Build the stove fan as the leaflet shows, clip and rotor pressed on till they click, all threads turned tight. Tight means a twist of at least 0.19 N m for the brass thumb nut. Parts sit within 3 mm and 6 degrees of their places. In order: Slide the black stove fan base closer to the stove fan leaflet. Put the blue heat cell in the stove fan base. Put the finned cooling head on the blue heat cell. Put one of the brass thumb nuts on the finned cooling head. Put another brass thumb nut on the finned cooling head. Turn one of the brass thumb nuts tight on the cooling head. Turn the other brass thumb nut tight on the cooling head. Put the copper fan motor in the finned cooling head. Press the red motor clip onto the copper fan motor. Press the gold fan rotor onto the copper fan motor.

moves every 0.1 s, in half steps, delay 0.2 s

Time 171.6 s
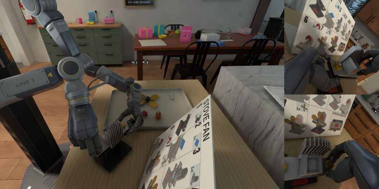C534 R463596323500600500554500416022t514529624i524566625m506565624r490539562l479539556e382558305 L481604347439517422421500562028t516481624i516421625m507455563r490457556l478458551e423571426

R496498498500418500500t501504500i500496500m501497501r500501504l500500503
R498498499501458498500t501504500
R498500499501510498500i500496500m500496500e506498500
R499500502502564501500t502515495i499493498m499493497r500500499
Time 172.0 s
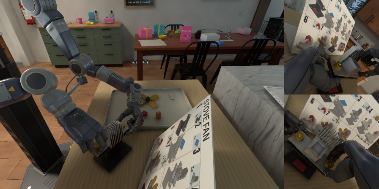C534 R463596323500600500591500458019t514530624i524564625m506564625r490540565l479539559e371559297 L481604347439517422421500562028t516481624i516421625m507455563r490457556l478458551e423571426

R499500502502594501500t504532486i498485494m499486492r500500497l501500497
R499500502500604500500t506537482i497482493m499483491e579488560
R499498502498606499500t506533485i497484494m499485493r500500497
R502496501497606501500i497483494m499485493r500500497l501500498
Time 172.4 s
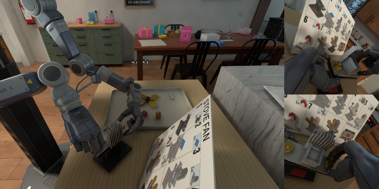C534 R463597323500600501560501420014t513533623i524562625m506562624r490540564l479539558e378560302 L481604347439517422421500562028t516481624i516421625m507455563r490457556l478458551e423571426

R500496500499606502500t506530487i497484494m500486494l500500498
R497498501500606500500t506527489i498485495m501488495r500500497l500500498e572456566
R497498501500584500500t503514496i498493498m501494498r500500499
R497496501500544500500t499500500i499500500m499500500r500500501l500500501
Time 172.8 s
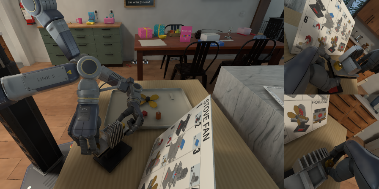C534 R463597323500600500484500401013t513533623i524562625m505561624r491540561l479539555e394554317 L481604347439517422421500561028t517481624i516421625m507455563r490457556l478458551e423571426

R496498500500492500500t500499500i499501500m499502500
R496498498500438500500t500498500i500502500m499503500
R496498498500406500500t500498500i500503500m500503500
R494498500500396500500m500502500e433534432
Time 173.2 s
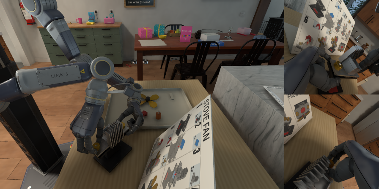C534 R464596323500600500468500405018t513531624i524564626m504563625r491540561l479539555e400550323 L481604347439517422421500561028t517481624i516421625m507455563r490457556l478458551e423571426

R494500500500396500500t500499499i500501499m500500499
R496500500500396500500e425520435
R497498501500396500500t500499500i500499500r500500501
R496500500500396500500t501498501i500500501m501501501r500500502l500500502e426504442
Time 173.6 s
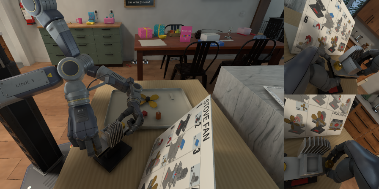C534 R463596323500600500545501411021t513529623i524566625m504565624r491540561l479539555e386558309 L481604347439517422421500561028t517481624i516421625m507455563r490457556l478458551e423571426

R496498498501418498500t502501501i500497500m502498501r499500505l500500504
R496498498501458498500t502503501i500496500
R499498502500510500500t501504500i500495500m501496500
R499500502500562500500i500499500m500499500
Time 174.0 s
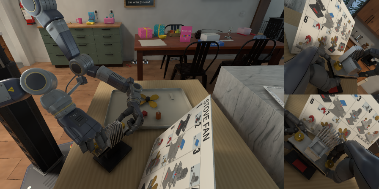C534 R463596323500600500591500458021t514529624i524565625m506564625r490540565l479539558e371559297 L481604347439517422421500562028t516481624i516421625m507455563r490457556l478458551e423571426

R499500502500594500500t502518494i499493498m500492497r500501498l501500498e568496549
R499500502500606500500t505532487i498487495m499485493r500500497
R500498500500608500500t505532486i497485494m499484492l501500497
R500496500500606500500i497485494m499483492r500500497e583472566
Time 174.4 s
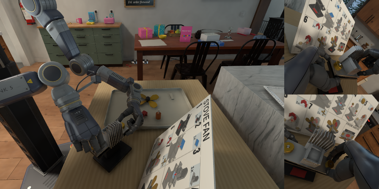C534 R463597323500600501552501415015t514533623i524562625m506562625r490540564l479539558e382559306 L481604347439517423421500562028t516481624i516421625m507455563r490457556l478458551e423571426

R500496500499606502500t505528488i498486495m500485493r500500497l501500497
R498496499500606500500t504526489i498487495m501487494r500500497
R497496503500582500500t502514496i499493498m501493498r500500499l500500499
R497496503499542502500t500501500i499500500m499500500r500500502l500500502
